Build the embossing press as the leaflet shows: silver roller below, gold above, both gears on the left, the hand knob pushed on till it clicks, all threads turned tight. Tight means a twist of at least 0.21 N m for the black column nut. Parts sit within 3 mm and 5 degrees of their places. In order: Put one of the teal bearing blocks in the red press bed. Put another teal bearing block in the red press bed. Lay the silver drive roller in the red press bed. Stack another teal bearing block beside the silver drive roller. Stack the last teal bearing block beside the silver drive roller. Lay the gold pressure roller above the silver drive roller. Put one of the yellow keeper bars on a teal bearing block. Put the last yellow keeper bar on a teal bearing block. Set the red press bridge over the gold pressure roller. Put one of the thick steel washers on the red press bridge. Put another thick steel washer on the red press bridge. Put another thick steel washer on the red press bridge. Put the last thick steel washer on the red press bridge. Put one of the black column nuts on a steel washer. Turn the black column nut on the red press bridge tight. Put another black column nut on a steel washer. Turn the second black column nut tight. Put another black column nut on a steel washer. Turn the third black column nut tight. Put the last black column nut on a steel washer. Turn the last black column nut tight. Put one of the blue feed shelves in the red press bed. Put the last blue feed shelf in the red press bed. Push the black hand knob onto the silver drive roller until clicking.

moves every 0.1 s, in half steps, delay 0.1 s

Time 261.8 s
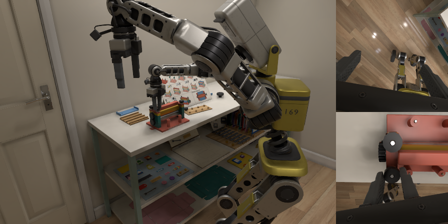C522 R478626565500600500568500574029e546579589 L467550430500600500525500597110e525525401

R502500500502618498500
R502500500500618498500
R502500500500616500500e498498500
R502500500500616500500
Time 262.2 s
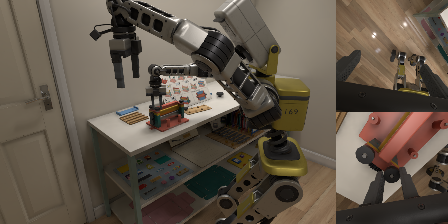C522 R478626565500600500600500494029e546579588 L467550430500600500525500597110e525525401

R500500500500610498500
R500500500500568498500
R500500500500524500500
hold
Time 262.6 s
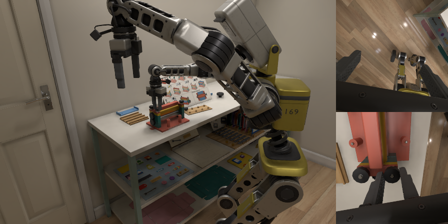C522 R478626565500600500577500436029e546579588 L467550430500600500525500597110e525525401

hold
R500500500500450500510
R500500500500400500500
R500500500500384500500
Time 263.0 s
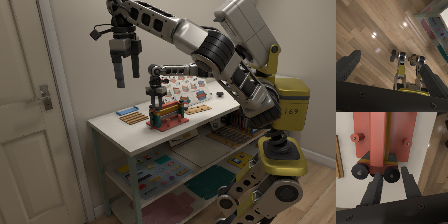C522 R478626565500600500590500457039e546579588 L467550430500600500525500597110e525525401

R500498500500382500500
R500498500500382498500
R500500500500382498500
R500500500500382500500
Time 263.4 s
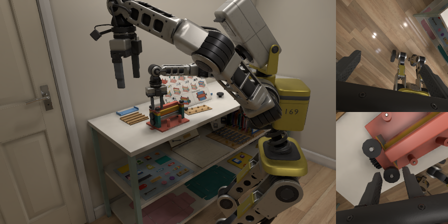C522 R478626565501600501590499544039e546579588 L467550430500600500525500597110e525525401

R500500500500384500500
R500500500500384500500
R500500500498382500500
R500500500498382500500
